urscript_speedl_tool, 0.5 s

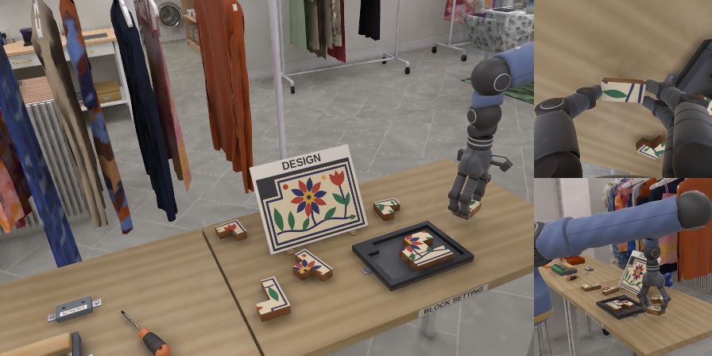R 508 701 1061, 0 100 1, -74 0 -67, 66, tips 0 -45 176, 15 44 178, -15 43 178. Base. Camera 764, -4 48 88, 100 8 0

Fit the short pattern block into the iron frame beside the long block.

speedl(in_tool([-0.012, 0.144, -0.038, 0.00, 0.00, -0.59]), a=5)
rq_move(170)
set_thumb([0.000, 0.000, 0.000])
set_index([0.000, 0.000, 0.000])
set_middle([0.000, 0.000, 0.000])
set_base([0.000, 0.000, 0.000])
